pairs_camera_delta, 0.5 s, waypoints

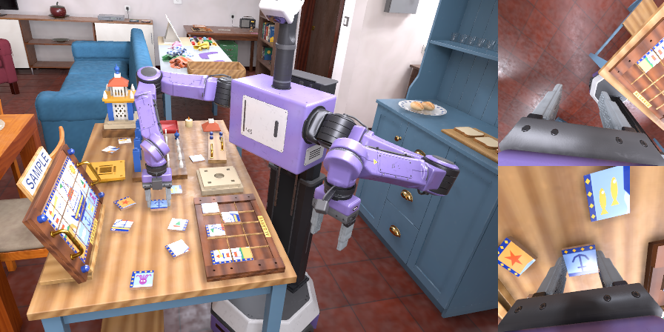R -313 125 1226, -6 88 47, 97 -5 22, 55. L 193 168 854, -6 88 48, -68 -39 62, 67. Base. Camera 733, 6 -88 -48

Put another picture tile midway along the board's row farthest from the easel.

R: position x=+82 y=-20 z=-42 rotation rx=-1.5 ry=+19.3 rz=+10.5 grip=-10 | L: position x=+0 y=+0 z=+0 | base forward=+0 left=+0 turn_left=+0.0
